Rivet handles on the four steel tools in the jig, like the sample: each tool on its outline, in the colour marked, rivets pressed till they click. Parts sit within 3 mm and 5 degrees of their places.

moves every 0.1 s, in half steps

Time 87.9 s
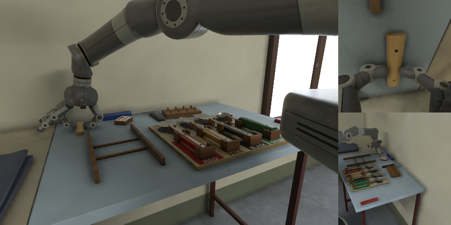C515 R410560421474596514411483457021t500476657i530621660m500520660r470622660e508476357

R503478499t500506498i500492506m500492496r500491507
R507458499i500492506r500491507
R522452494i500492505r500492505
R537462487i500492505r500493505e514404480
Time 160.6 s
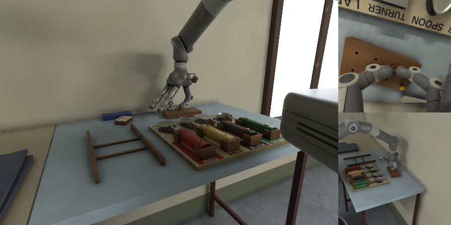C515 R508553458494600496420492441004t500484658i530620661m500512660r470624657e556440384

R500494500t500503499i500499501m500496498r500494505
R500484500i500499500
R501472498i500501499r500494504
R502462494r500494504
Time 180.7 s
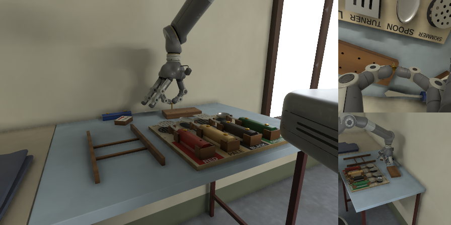C515 R500543445494600496419492441004t500484658i530616664m500512660r470617664e553429375

R521488399i500497502r500499500
R520492400i500495503e515438441
R522494401e515444441
R521492399r500495503e518448445
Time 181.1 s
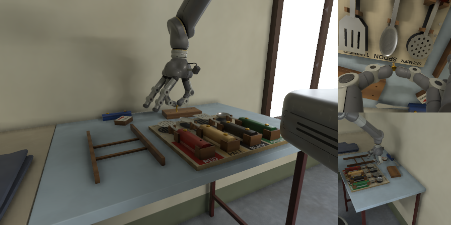C515 R505541423493600496419493441004t500484658i530611667m500512660r470616664e558414362

R521492399e520454444
R522494401e520458444
R520494400e520462444
R520492400e521462442
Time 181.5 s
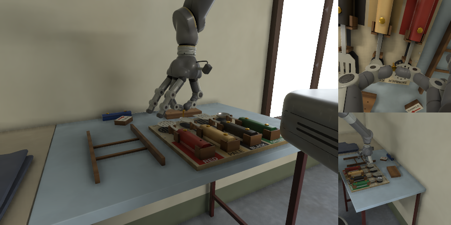C515 R510540400493600496419493441004t500484658i530610668m500512660r470611667e562404348

R521492399e521466442
R521494399e523470442
R520494400e525474443
R519496402e524476445
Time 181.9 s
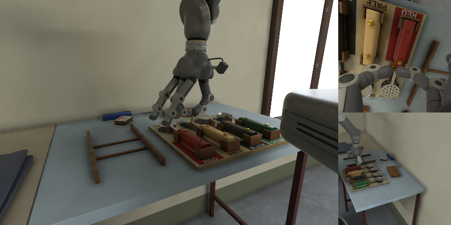C515 R514538378493600496419493441004t500484658i530610668m500512660r470611667e568397335

R519500409e520480450
R517510431
R511518457
R504514480
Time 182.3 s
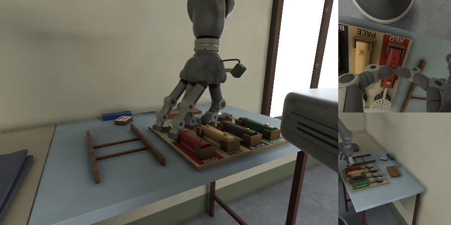C515 R518540362494600496419493441004t500484658i530610668m500512660r470611667e571394327

hold
R500500500
hold
hold
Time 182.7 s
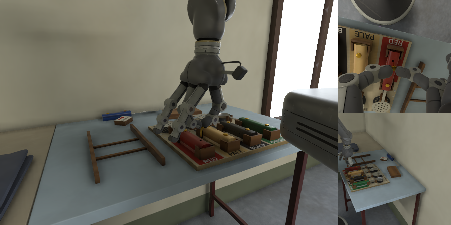C515 R518541361494600496419492441004t500484658i530610668m500512660r470611667e570394327

R500506500
R499512502503500499500
R499514502
R500510500
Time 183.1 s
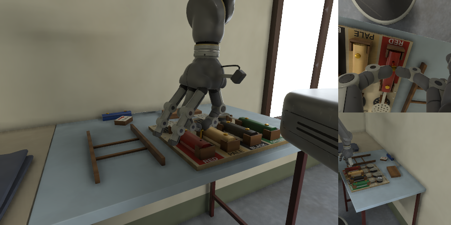C515 R518543362494600497419493441004t500484658i530610668m500512660r470611667e569395329

R501508498
R500510500
hold
hold
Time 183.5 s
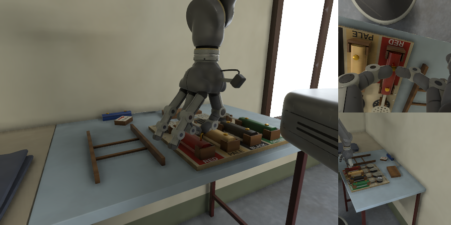C515 R518545362494600497419493441004t500484658i530610668m500512660r470611667e568395330

hold
R501506498
R500512500
R500514500
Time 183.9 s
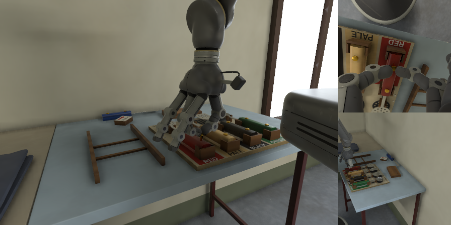C515 R518546361494600497419493441004t500484658i530610668m500512660r470611667e567396331

R500512500t500502499m500497499
Rt500501500m500499500
R500500500t500499500m500501500
R500496500t500497500m500502500
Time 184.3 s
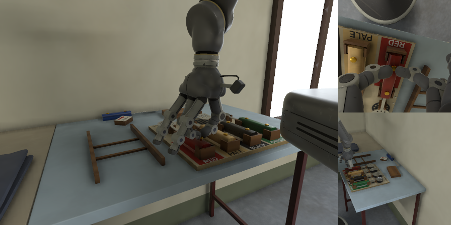C515 R518548361494600497419493441005t500484658i530610668m500512661r470611667e566396332

R500494500t500496500m500504500
R500492500t500496500i500506496m500507500r500506496
R499490497i500510493r500510493
R485492488497500503500i500511492m500503499r500510492
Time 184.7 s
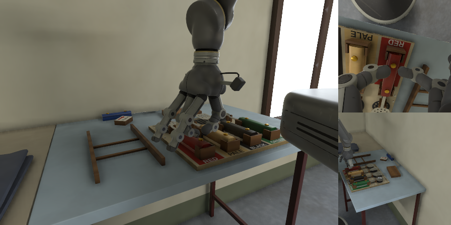C515 R517546361494600497419493441014t500480658i530615664m500518661r470616664e567396331

R474496479493500506500i500508493r500508494
R482506486i500505496r500505496
R495518496i500503497
R500526500
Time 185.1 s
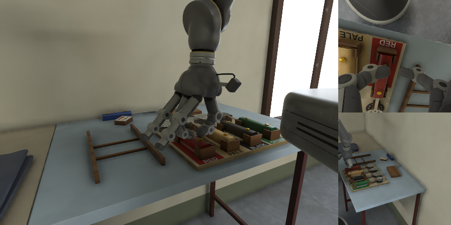C515 R514548358492599494420490441016t500479658i530624658m500518660r470624658e565397333

R500528500i500501499r500502498
R498530499
R496534499
R494530498t500496506
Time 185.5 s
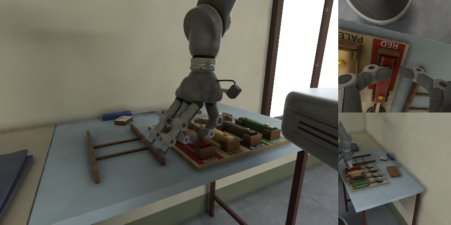C515 R515550359492600495419491442012t500483651i530625657m500518660r470623659e563398335

R493522495t500495508
R493498495t500494510
R490476503t500493511
R480478533t500493509
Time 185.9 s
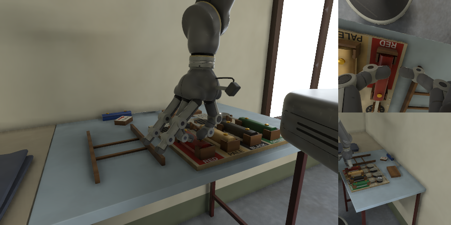C515 R513548359492600495420491441016t500479659i530625657m500518660r470623659e565397333

R470488565t500498503
R461496581t500502498
R461498577t500503496
R480504546
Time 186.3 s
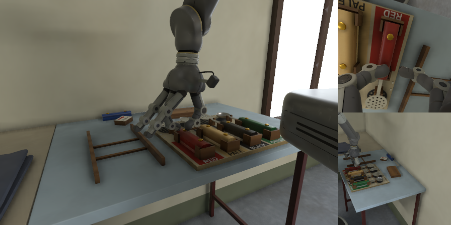C515 R506546375492599493420490441017t500478660i530625657m500518660r470623659e561401342

R494512515
R500520500t500501499
R501526498
R499530497e484512509
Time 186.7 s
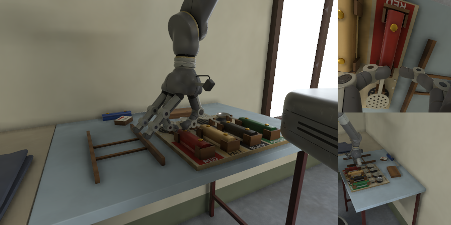C515 R505549377492600494419490442014t500481655i530625657m500518660r470623659e559403344

R498534495e482514512
R494530493t500497505e488512515
R494522493t500495508e493510512
R492500493t500494510e504500500
